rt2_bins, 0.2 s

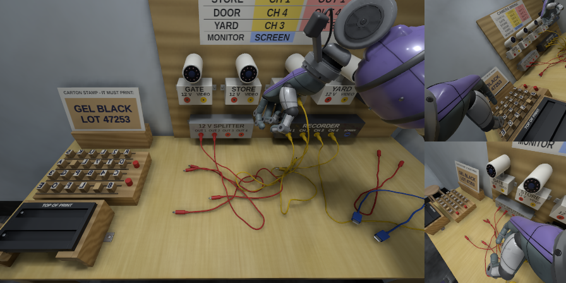R 470 -117 272, -54 29 -79, 83 35 -43, 13, tips 17 27 107, 17 67 107, 6 43 74, -10 40 66. L 381 460 222, 35 -14 -93, -86 35 -38, 17, tips 15 -24 124, 16 -69 125, 6 -43 74, -10 -40 66. Base. Head 0 43. Camera 177 0 516, 74 0 -68, 0 -100 0

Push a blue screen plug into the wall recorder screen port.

0 121 120 120 127 107 169 220 128 128 128 128 128 128 128 128 128 128 128 128 128 128 128 128 128 128 210 128 128 128 128 128 128 128 128 128 128 128 128 128 128 128 128 128
